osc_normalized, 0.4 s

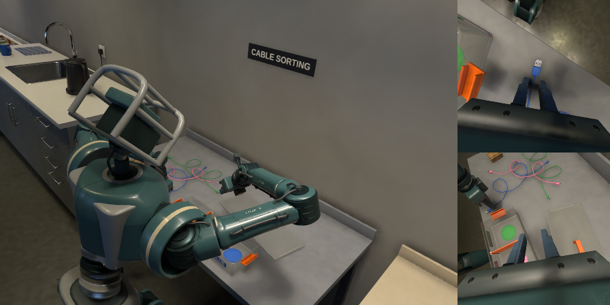R 460 24 170, 16 63 -76, 97 -25 1, 31. L 329 289 17, 0 0 -100, -30 95 0, 22. Base. Camera -323 -706 917, 64 60 -48, 71 -70 7

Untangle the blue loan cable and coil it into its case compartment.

[0.000, 0.000, 0.000, 0.000, 0.000, 0.000, 0.44, 0.001, 0.000, -0.035, 0.000, 0.000, 0.000, 0.61, 0.000, 0.000, 0.000]
